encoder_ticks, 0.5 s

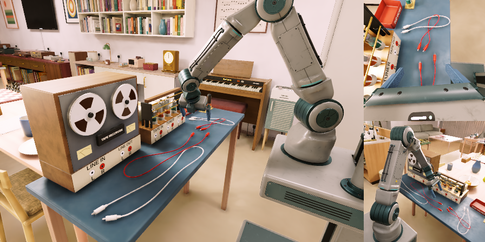R joints -27 27 -15 115 -38 48 123, 514 -11 923, 8 -55 -83, -99 -15 0, 110. Torso joints 488. Base. Camera 138 806 1264, 45 -81 -38, -87 -49 3
1746,2360,1881,3359,1616,2596,3446,110,488,0,0,2048

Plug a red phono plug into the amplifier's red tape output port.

1740,2367,1880,3356,1606,2590,3450,110,488,0,0,2048
